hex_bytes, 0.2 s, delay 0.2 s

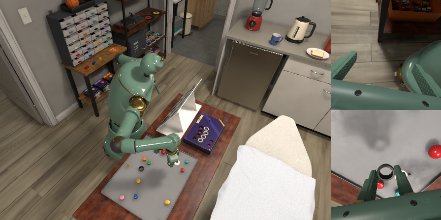R 62 1122 674, 0 100 -1, -33 1 94, 33. L -69 1372 1570, 45 77 -45, -71 0 -70, 110. Base. Camera 1930, 2 71 71, 100 -3 0

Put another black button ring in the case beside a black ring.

61B92F7BF800800800CA3800800800800800800000800800800
